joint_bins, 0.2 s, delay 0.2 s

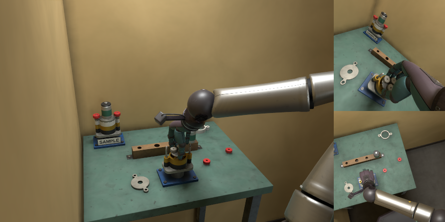R joints 72 34 101 117 -70 53 67, 484 43 103, 0 1 -100, 99 -14 0, 38, tips 16 20 124, 22 72 125, 4 73 125, -12 67 122, -27 69 109. Torso joints 554. Base. Camera -135 406 585, 80 -42 -43, -45 -89 2

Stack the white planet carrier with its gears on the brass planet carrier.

127 128 126 129 127 127 129 61 128 128 128 128 128 128 128 128 128 128 128 128 128 128 128 128 128 128 128
